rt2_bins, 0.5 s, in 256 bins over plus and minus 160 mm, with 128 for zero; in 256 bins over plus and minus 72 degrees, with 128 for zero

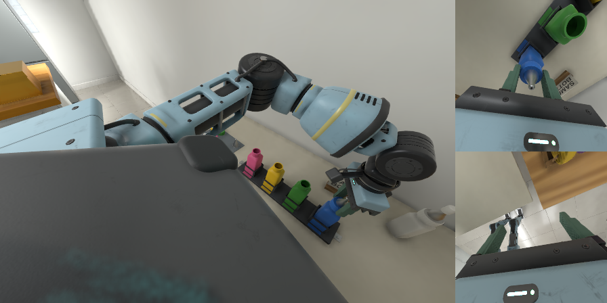R 352 -363 251, 0 -1 -100, 0 -100 1, 110. L 502 61 146, 0 1 -100, 76 64 1, 42. Base. Head 58 47. Camera 132 69 559, 36 59 -73, 85 -52 0

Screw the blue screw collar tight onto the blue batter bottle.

0 128 128 128 128 128 128 0 128 128 128 128 129 22 178 128 128 128 128 128
